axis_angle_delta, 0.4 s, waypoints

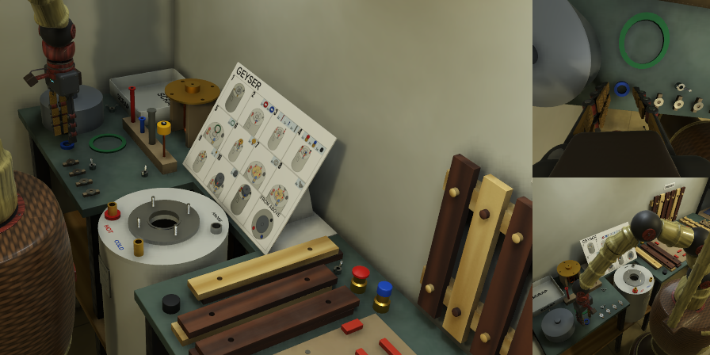R 302 504 45, 0 -1 -100, 26 -97 1, 48. Base. Camera 5 -1181 986, 40 75 -54, 90 -43 7

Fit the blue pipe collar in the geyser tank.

position: -0.2 -0.2 -2.3; rotation: -0.83 0.56 0.03 0.1
base: 0.0 0.0 0.0
